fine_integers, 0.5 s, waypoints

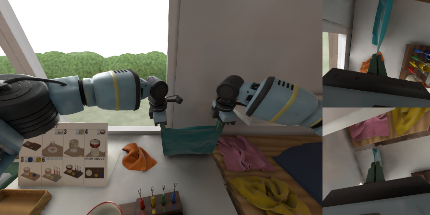R 592 -268 252, 16 -13 -98, -99 0 -17, 2. L 590 -10 251, 15 -15 -98, -99 -1 -15, 2. Base. Head 0 29. Camera 193 0 575, 88 0 -48, 0 -100 0
59198,-26829,25204,-21839,21966,-3229,179,58994,-985,25096,-22017,22077,-3341,188,0,0,0,2,4985

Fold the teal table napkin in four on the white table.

55026,-26774,23761,-22453,22549,-1998,0,54758,-895,23624,-22603,22711,-2210,0,-16,24,-2,-18,5003
